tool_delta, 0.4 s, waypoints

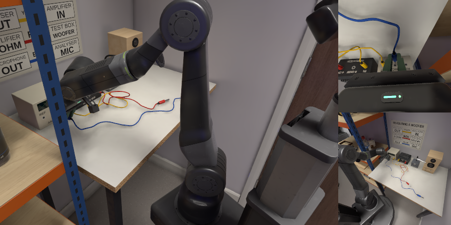R -328 511 691, -41 89 22, -47 0 -88, 12. Camera 573, 4 56 83, 100 -7 0

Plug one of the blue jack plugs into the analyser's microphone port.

R499499510502500503488
